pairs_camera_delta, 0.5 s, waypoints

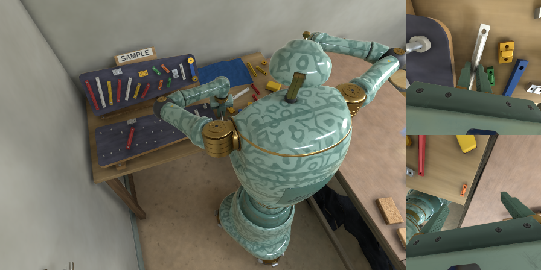R 493 -281 1280, 4 54 84, 62 -68 40, 110. L 94 -110 1358, 5 54 84, 99 -13 2, 13. Base. Camera 1120, -5 -54 -84

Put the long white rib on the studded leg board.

R: position x=+0 y=+0 z=+0 | L: position x=-37 y=-34 z=-72 rotation rx=-0.2 ry=+0.0 rz=+0.0 grip=-13 | base forward=+0 left=+0 turn_left=+0.0
